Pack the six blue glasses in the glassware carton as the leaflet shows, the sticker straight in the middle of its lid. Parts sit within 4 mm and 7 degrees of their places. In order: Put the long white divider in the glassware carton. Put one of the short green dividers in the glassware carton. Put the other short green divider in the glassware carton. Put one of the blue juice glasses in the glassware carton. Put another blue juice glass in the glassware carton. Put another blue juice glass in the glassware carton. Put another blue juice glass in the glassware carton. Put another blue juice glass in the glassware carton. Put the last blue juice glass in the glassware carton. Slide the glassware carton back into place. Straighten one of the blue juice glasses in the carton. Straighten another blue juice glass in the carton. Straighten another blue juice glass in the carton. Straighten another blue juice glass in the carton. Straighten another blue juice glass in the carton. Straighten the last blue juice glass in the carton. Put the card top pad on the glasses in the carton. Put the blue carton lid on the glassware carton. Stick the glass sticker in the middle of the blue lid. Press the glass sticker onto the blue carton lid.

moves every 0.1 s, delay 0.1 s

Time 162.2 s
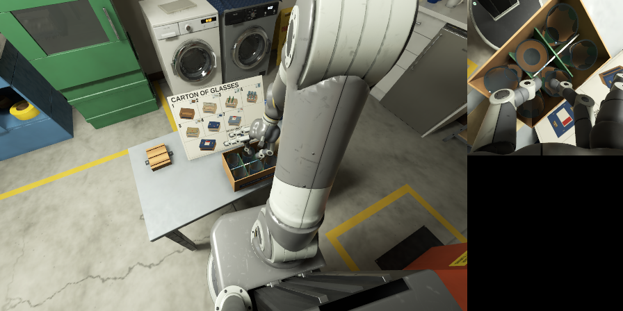C558 R523668356478597486409485538013t500481676i530624657m500517678r470624657e529526301

hold
Ri500501499
Rt500504500m500496500
Rt500505500m500495500
Rt500505500m500495500
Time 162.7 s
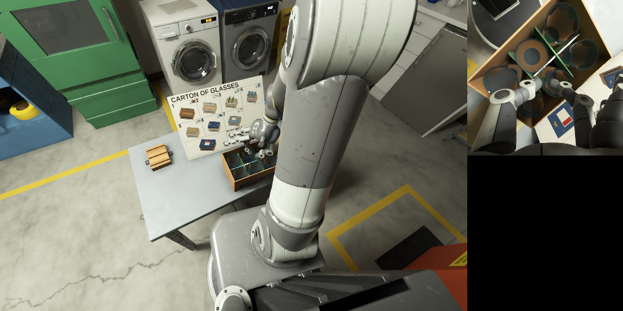C558 R523668356478597487409485538010t500483676i530625656m500515678r470624657e529527301

Rt500505500m500495500
Rt500505500m500495500
Rt500502500m500495500
Rt500506497i500497503m500490495r500498502
Rt500513493i500493506m500480489r500493506
Rt500518490i500493506m500473484
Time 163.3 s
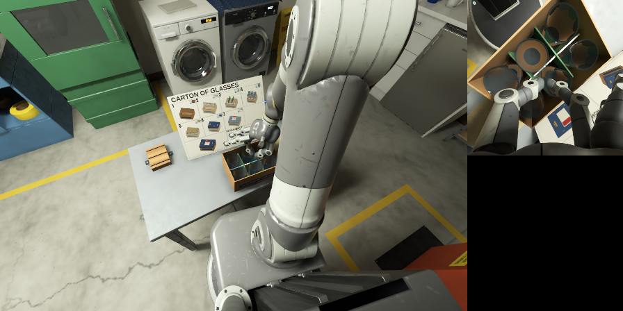C558 R523668356478597487409485538000t500487676i530625657m500510679r470624657e529527301

Ri500492506r500492506
Rt500518492i500492506m500473486r500492506
R501500500502500505500t500517492i500492506r500492506
R502500499504500509500i500492505m500473485r500492505
R502498499503500507500i500492505r500492505
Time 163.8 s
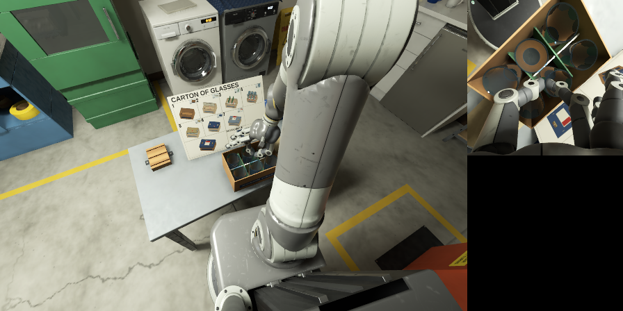C558 R523668356476596488409482538000t500489675i530613666m500509678r470613667e530527301

R500497499i500492505r500492505
R498497499i500492505r500492505
R499498497i500492504r500492504
R500499495
R500501495
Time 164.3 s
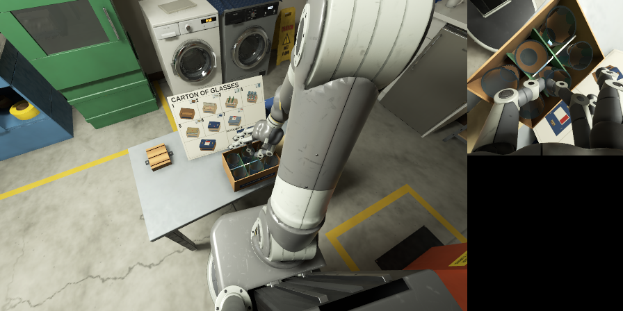C558 R523667355470595490410475537000t500489675i530601674m500509678r470600674e531526299

R500502498i500496502r500496501
R500502499
R500501500
hold
R500500500
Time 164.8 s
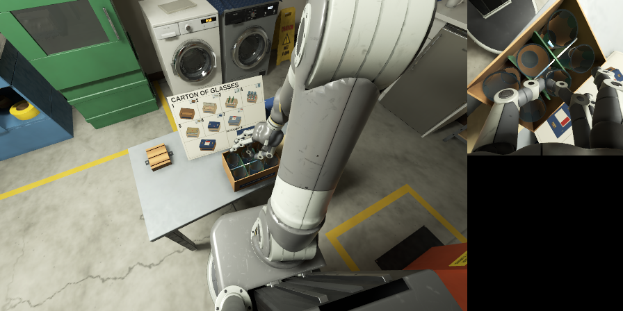C558 R523668354470595490410475537000t500489675i530595676m500509678r470594676e531526299

hold
Rt500501500i500509495m500498498r500505498
Rt500501500i500512494m500505500r500512494
Rt500501500i500511494
Ri500511493m500505499r500511494
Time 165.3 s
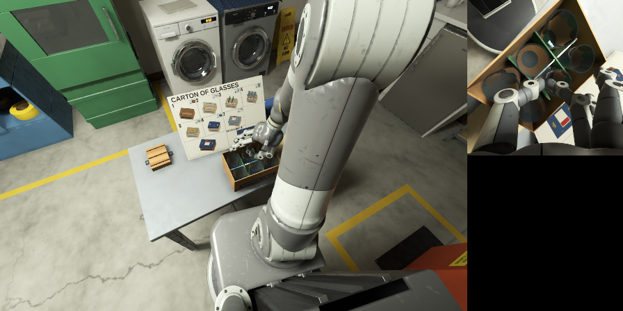C558 R523668354470595490410475537000t500488675i530601673m500511678r470599674e531526299

Ri500511493m500505499r500511493
Ri500511493m500505499r500511493
Ri500511492m500507501r500511492
Ri500509492m500508501r500509493
Ri500507494m500506501r500508494
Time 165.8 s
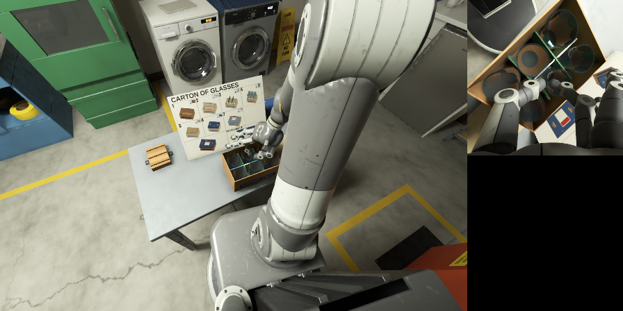C558 R523668354470595490410475537006t500489675i530618663m500519677r470616664e532526299

Ri500506495r500505496
Rm500501500r500504497
Rr500503497
Ri500501499
R500500500500500499500i500501499
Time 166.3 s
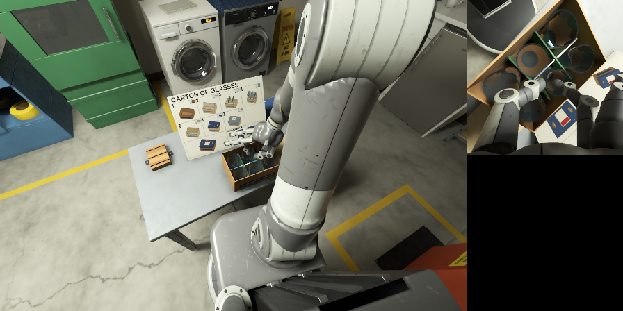C558 R523668354470595490410475537012t500489675i530626655m500524678r470625656e532526299

R500498500498500495500
R499494500496500491500i500501498
R499484501497500493500
R500475500i500502498
R501471499499502500500
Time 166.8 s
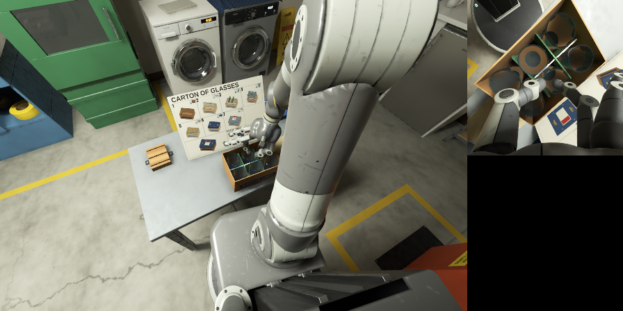C558 R523663354479597487409485538012t500489675i530624658m500524678r470626655e530525296

R500472500498505499500i500504496m500501500
R499481501496514496500i500503497
R499491500494524494500m500502500
R498496499493529493500i500503497
R498496498493529493500
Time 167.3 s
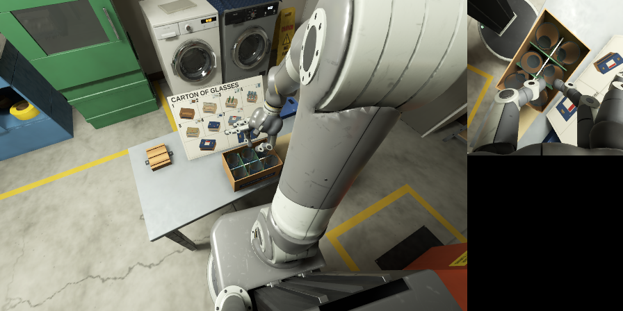C558 R523653354481597486422494562013t500489675i530626656m500526678r470626655e530523288

R497496496493529493500
R497497496494529492500
R497498497495529492500
R497499496495530492500
R497499495495530492500
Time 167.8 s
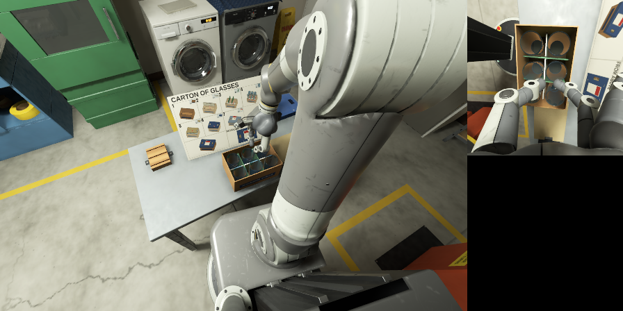C558 R522651352487598484467511594014t500489675i530627655m500526678r470626655e529522286

R497500496495529492500
R497500496496529492500
R497500496496529492500
R497500495496529491500
R497501496497530491500
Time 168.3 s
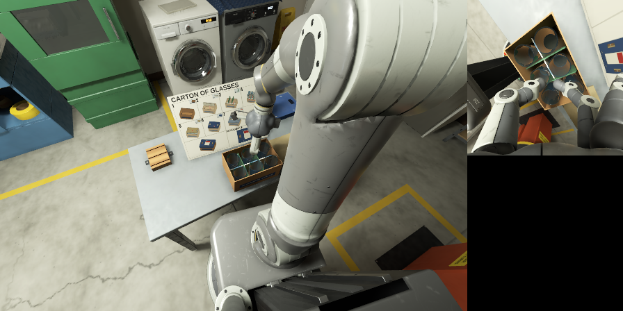C558 R520651350492598481525520595014t500489675i530627655m500526678r470626655e528522285

R497502496497530491500
R497502496498529491500
R497502496498529491500
R497502496498529491500
R497502496499529491500
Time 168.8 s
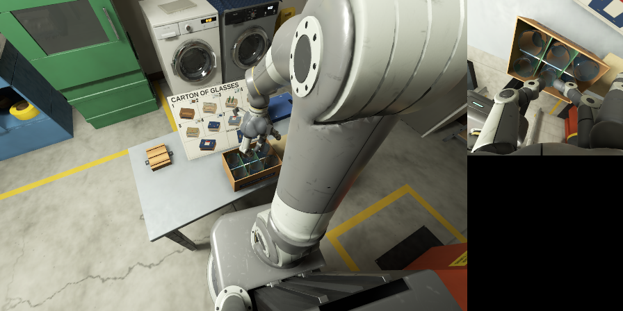C558 R519652347498598479575515565014t500489675i530627655m500526678r470626655e527522285

R497503496499529490500
R498503496499530490500
R497503497500530490500
R497503498500529490500
R498504497500529490500
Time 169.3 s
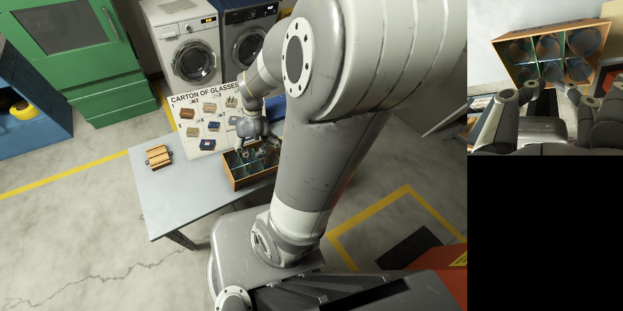C558 R517654345504597477599499514014t500489675i530627655m500526678r470626655e526523286

R498504498501529490500
R498504497501527491500
R499502498501516495500
R500501500500505498500
hold
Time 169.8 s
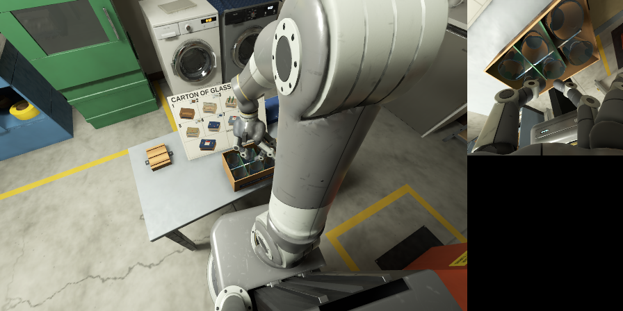C558 R517655344508597476595485471014t500489675i530627655m500526678r470626655e524523288

R500500500500500500500
hold
R500501500t500492501i500498502m500496500r500499502
R500511500m500497500
R500520499t500497499i500497503m500494498r500497503
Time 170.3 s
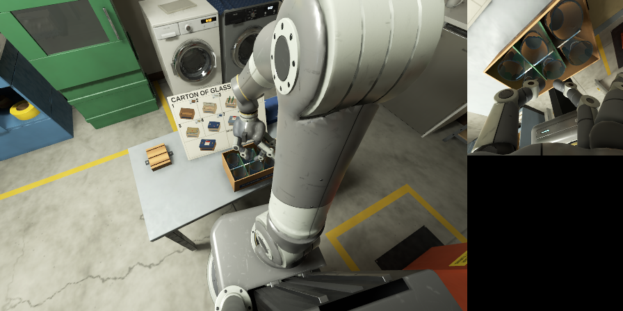C558 R516656344508597476595485471015t500486676i530626656m500525678r470626656e523523288

R501520499t500496500i500499501m500497500r500499501
R501514500m500496500
R500511500m500498501
R500510500m500496500
R500509500t500502499m500496499r500499500e494502504
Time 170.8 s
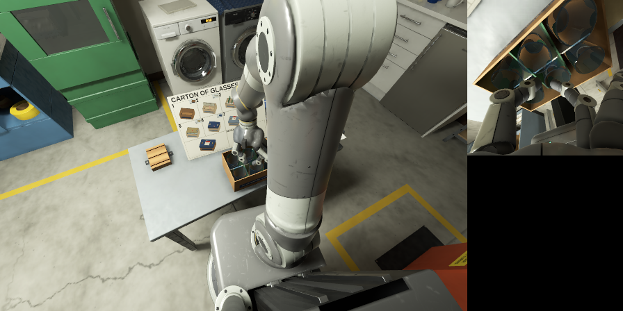C558 R517665344508597475595484471015t500482676i530624657m500520678r470625657e520525295

R500508500t500509497i500497503m500487495r500495504e494502504
Rt500499500i500500499m500499500r500501500
Rt500503499i500499500m500496499r500500501
R500500500t500495502i500502498m500505503r500503498
hold
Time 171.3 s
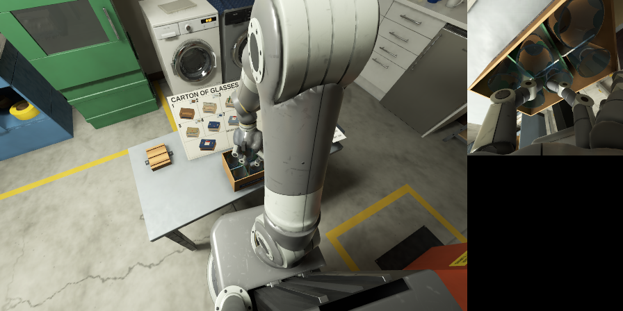C558 R517668344508597476595485471006t500484675i530623658m500513676r470624658e518526297

Rt500501501m500500502
Rt500504500m500496500
Rt500505500m500495500
Rt500505500m500495500
Rt500504500m500495500
Rt500505500m500498500
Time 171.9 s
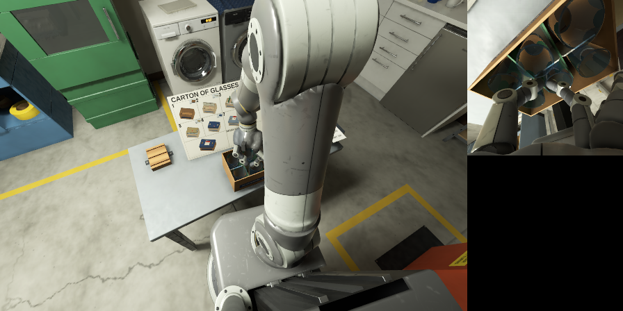C558 R517668344508597476595485471002t500487676i530624657m500512678r470625657e518526297

Rt500506497i500498502m500490495r500498502
Rt500512494i500493506m500480489r500495505
Rt500517491i500493506m500471484r500491508
Ri500492506m500473485r500491507
Ri500492506m500473486r500492506
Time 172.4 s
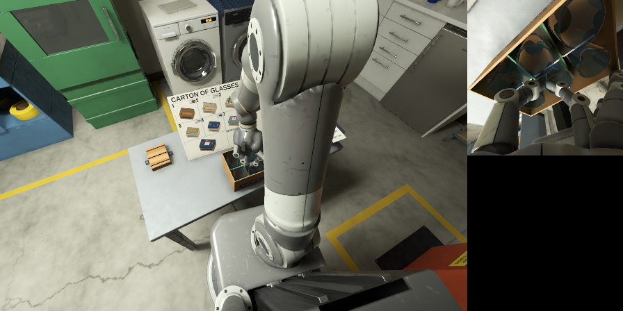C558 R517668344508597476595485471000t500490675i530619662m500509677r470619662e518526297

R500500500499500495500i500492506r500492506
R499500501498500491500i500492505r500492505
R498499501498499493500i500492505r500492505
R499497500i500492505
R500497498i500492505r500493504
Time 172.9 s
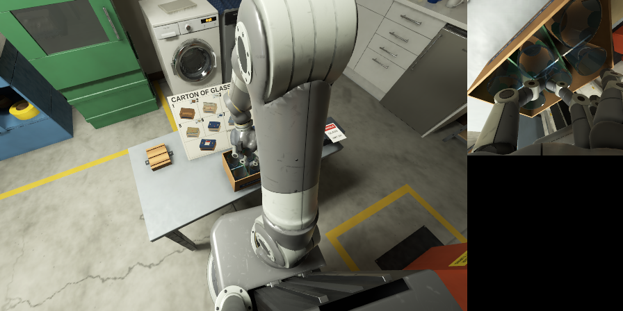C558 R517667344517595473593476472000t500490675i530607670m500509677r470606671e515527298

R499498497i500492504
R498499498
R498500498r500496502
R498502499i500496501
R499503500
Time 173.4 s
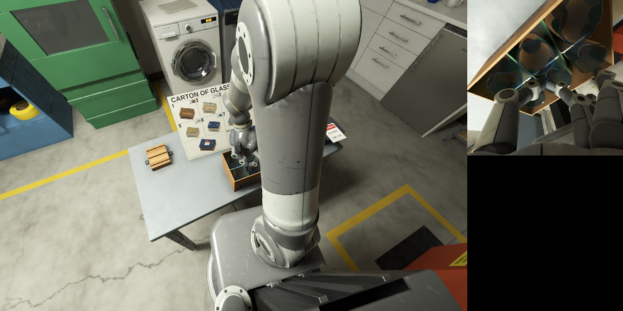C558 R516667343517595474593476472000t500490675i530597675m500509677r470599675e515527297

hold
Rr500498501
hold
hold
Rt500501500i500510495m500505499r500511494
Rt500501500i500512494
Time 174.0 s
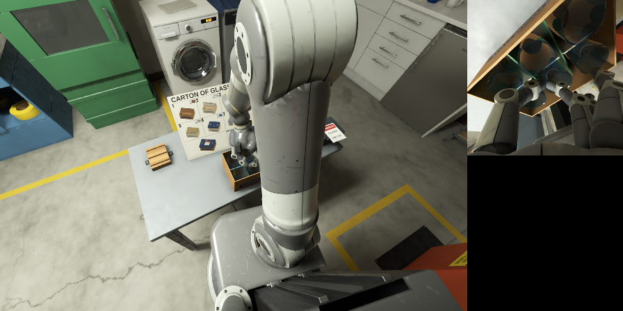C558 R516668343517595474593476472000t500490675i530594676m500509677r470597676e515527298

Rt500501500i500511494m500505499r500511493
Rt500500499i500511493m500505499r500511493
Rt500499500i500511493m500505499r500511492
Rt500499500i500511493m500507500r500511492
Ri500509494m500508501r500504497
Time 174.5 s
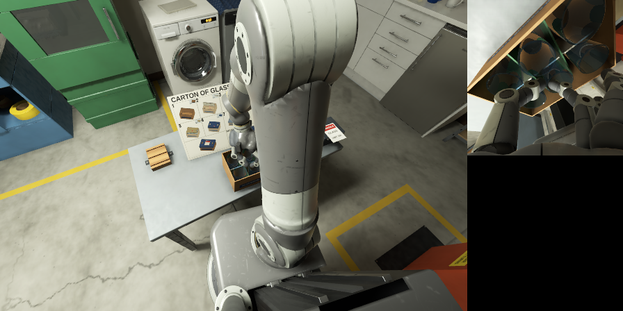C558 R516668343517595474593476472004t500490675i530611667m500517676r470616665e515527298

Ri500508494r500504497
Rt500501500i500507495m500504501r500504497
Ri500506495r500504497
Ri500504496r500504497
Ri500503497r500504496
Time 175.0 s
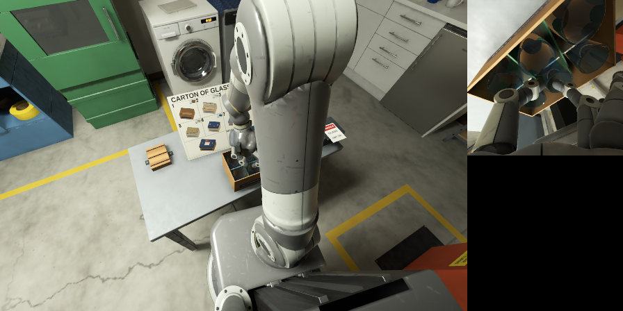C558 R516668343517595473593476472012t500489675i530625657m500525677r470621660e515527298

Ri500504496r500504496
R500498499501500505500i500504496
R501494499503500509500i500504496
R502486500502501507500
R500479500i500504496
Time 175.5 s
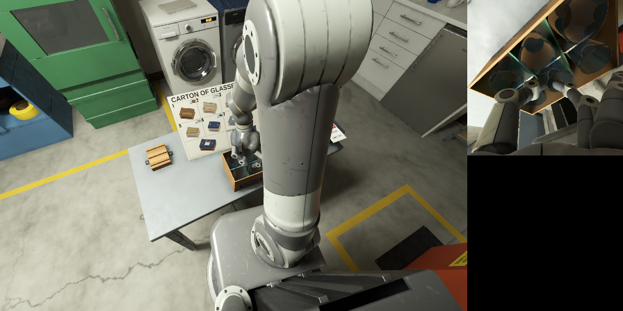C558 R516667343511596475594482472012t500490675i530623658m500525677r470626656e518526295

R499474501i500504496
R501471501500500500500
R510472504500502500500
R520476508500504500500i500504496m500501501
R531490513499505500500
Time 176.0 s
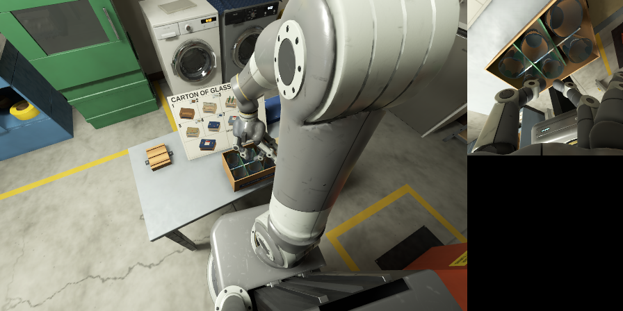C558 R517653344508597476594485470012t500490675i530624657m500525677r470626655e525523286

R538505516499505500500
R532514514499505499500i500504496
R521515509500504499500
R510510504i500503497
hold
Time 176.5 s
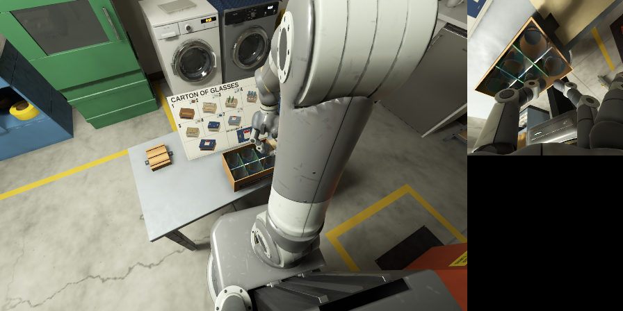C558 R533654350506597474591485462013t500490675i530627655m500526678r470626655e525524292

hold
hold
hold
R500511500t500491501i500498502m500495500r500499501
R500520499m500494500
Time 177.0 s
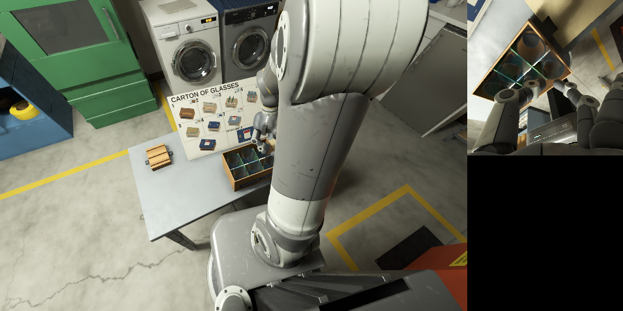C558 R534655350506597475591485462013t500490675i530627655m500526678r470626655e525524293

R500520500m500494500
R500515500m500494499r500499501
R500512499t500501499i500499501m500497498r500498501
R500510500t500505498i500497503m500493497r500494505
R500509501t500499500i500499500m500498500r500501500
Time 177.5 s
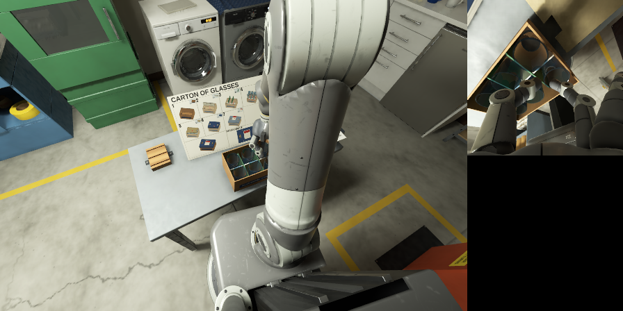C558 R534664350506597475591484462014t500482676i530625657m500518678r470624657e522527300

R500508500500499501500
Rt500497501i500502498
R500501500m500501501
hold
hold
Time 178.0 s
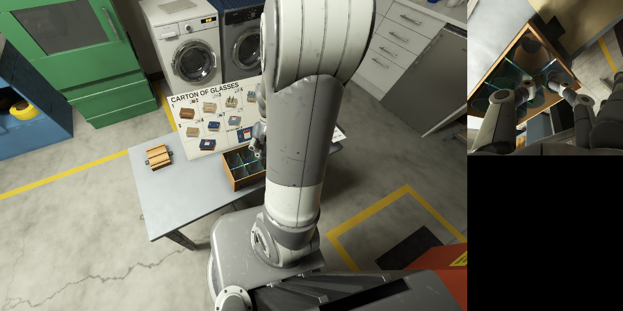C558 R534668350505597475591485462012t500481676i530625656m500517678r470625657e521528302

Rt500505500m500495500
hold
Rt500505500m500495500
Rt500505500m500495500
Rt500505500m500495500
Rt500505500m500499500
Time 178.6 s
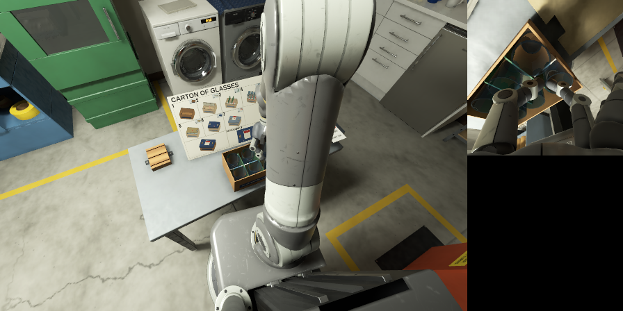C558 R534668350505597475591485462001t500487676i530625656m500512678r470625657e521528302

Rt500506497i500497503m500490495r500497502
Rt500512494i500493506m500479489r500493506
R500500500499500497500t500517491i500493506m500471484r500493506
R499500500497500492500i500492506r500492506
R498499501497500491500t500514493i500492506m500475488r500492506
R499498501t500509496i500492506m500483493r500492506
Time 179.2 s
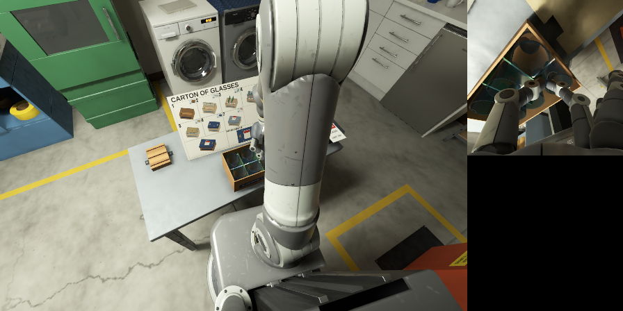C558 R533668350510596473591480463000t500490675i530618663m500510677r470617663e519528303

R500497499t500506497i500492505m500487494r500492505
R499498499i500492505r500492505
R497499500i500492505m500486494r500492505
R497500500i500492505r500492505
R498501500i500492504r500492504
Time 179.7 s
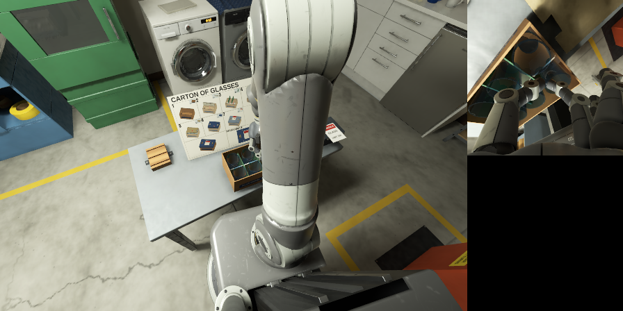C558 R533667350514595472590475463000t500489675i530606671m500510678r470605671e518528303

R499502500t500508496m500485493
R500502500t500510496m500482492r500496502
R500501500t500512495i500496501m500480490r500497501
Rt500514494m500477488
Rt500515493i500498501m500475487
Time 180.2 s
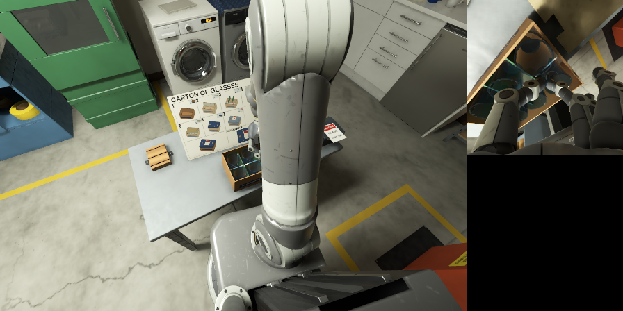C558 R532668350514595472590475463000t500489675i530596676m500510678r470596676e518529304

Rt500517492m500472485
Rt500499500i500511494m500505499r500512494
Ri500512494
Ri500511494r500511494
Ri500511493m500505499r500511493
Rt500501500i500511493m500505499r500511493
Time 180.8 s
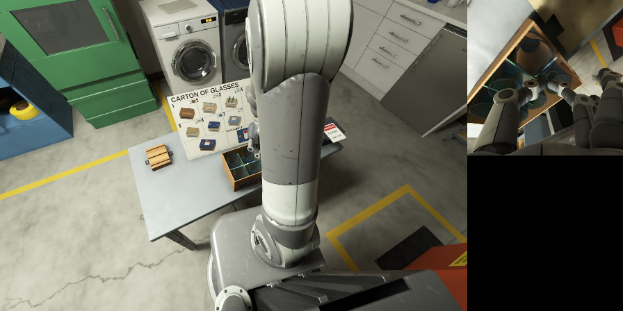C558 R532668350514595472590475463003t500488675i530607670m500514677r470607670e518529304

Ri500511493m500507501r500511492
Ri500510492m500509502r500510492
Ri500510492r500510492
Rr500506495
Rr500504496
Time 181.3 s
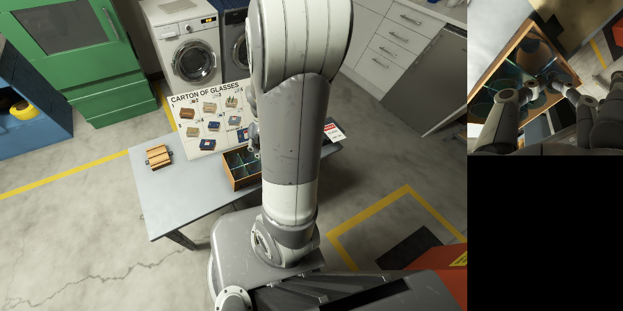C558 R532668350514595472590475463012t500489675i530624658m500525678r470624658e518529304

Ri500501499
Ri500502498
Rr500501500
R500499500501500503500r500500501
R501497500503500508500i500502498r500501500
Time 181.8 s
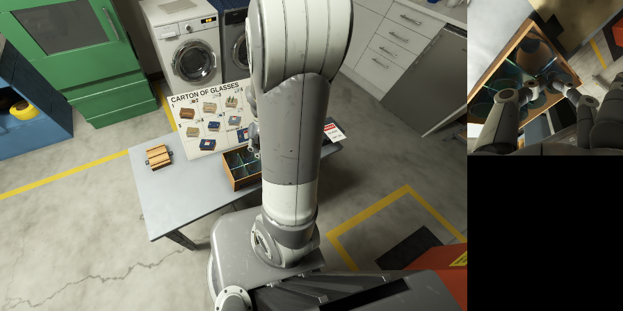C558 R532668350514595472590476463013t500489675i530626655m500525678r470626655e518529304

R501490499503500508500
R501482499
R499475500
R499471501
R500474501500494501500
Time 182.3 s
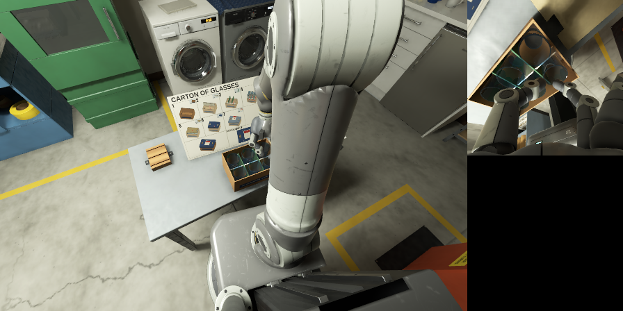C558 R532659350506597475591485462013t500489675i530627655m500525678r470627655e523525296

R500484501501483501500m500501500
R498492502501475500500
R497496504501471500500
R497498505500470500500
R498499506500471499500
